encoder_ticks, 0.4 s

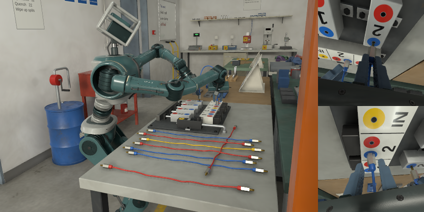R joints 78 -1 -60 48 -97 78 133, 594 93 89, 4 55 -83, -100 3 -4, 28. L joints 121 55 -123 123 -109 54 -122, 488 199 104, 53 -15 -83, 28 96 1, 10. Torso joints 339. Base. Camera 400 -1465 469, -9 96 -26, 100 9 -3
2932,2037,1360,2592,945,2933,3562,28,3420,2679,648,3445,812,2661,656,10,339,0,0,2048

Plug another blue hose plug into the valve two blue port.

2954,2063,1372,2621,959,2965,3577,28,3399,2675,635,3444,778,2644,675,0,339,0,0,2048
